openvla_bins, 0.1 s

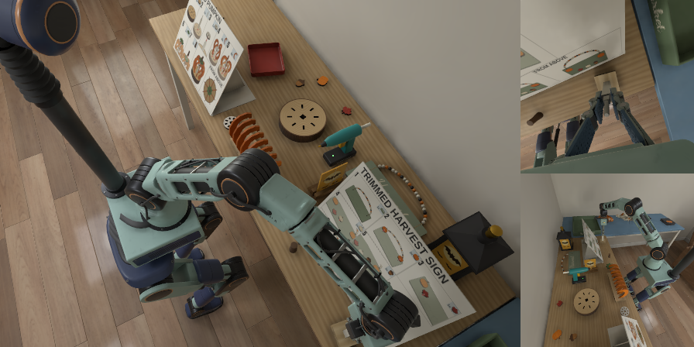R 235 387 867, 0 49 87, 31 83 -46, 17. Base. Camera 1061, 0 -49 -87

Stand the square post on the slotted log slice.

128 124 121 128 128 128 0 128 128 128
